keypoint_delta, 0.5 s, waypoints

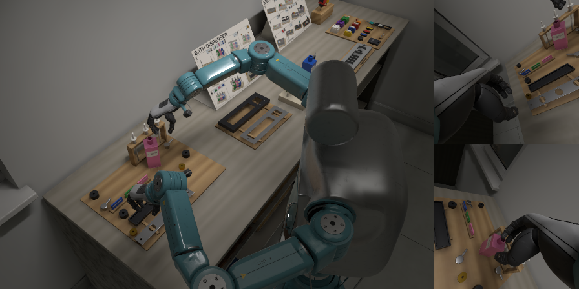R -193 919 969, 0 100 0, -100 0 6, 33, tips 15 23 124, 24 71 125, 7 71 125. L -204 916 621, 0 100 0, 91 0 -41, 32, tips 15 -24 124, 24 -71 125, 7 -71 125. Base. Camera 1139, 0 72 70, 100 -1 0

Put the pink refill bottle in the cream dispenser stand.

R439541523505500487500501510t500500501i500501500m500500500 L499500500t500500500i500500500m500500500 B500500500
